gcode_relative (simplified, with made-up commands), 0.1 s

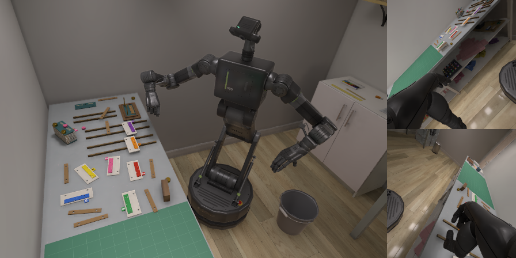R 319 -380 966, 1 0 -100, 64 77 1, 9, tips 18 30 106, 18 64 108, 6 44 75, -10 40 66, -21 39 60. L 321 381 966, 0 0 -100, -65 76 0, 96, tips 15 12 123, 21 -106 124, 4 -106 125, -13 -107 122, -28 -104 102. Base. Camera 1306 380 1811, -71 -36 -61, -49 87 6

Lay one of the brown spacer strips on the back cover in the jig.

T1 G91 G1 X2.1 Y-0.5 Z-0.9 A0.0 B0.1 C0.0 S9.5
T2 G91 G1 X2.5 Y-0.9 Z-0.3
M100 (base) 25.6 -3.8 2.3
